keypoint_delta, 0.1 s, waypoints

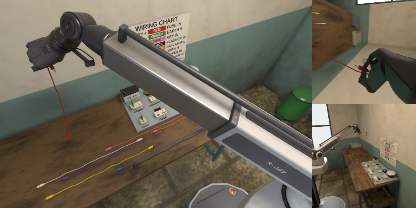R -383 313 460, -49 63 60, -77 0 -64, 0, tips 17 37 104, 20 58 104, 7 32 70, -8 29 64, -17 31 56. Base. Camera 841, -2 76 65, 100 3 0

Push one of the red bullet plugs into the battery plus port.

R500500501500500498500500498t500503497i501494497m500500501r500500499l500500501 B500499500
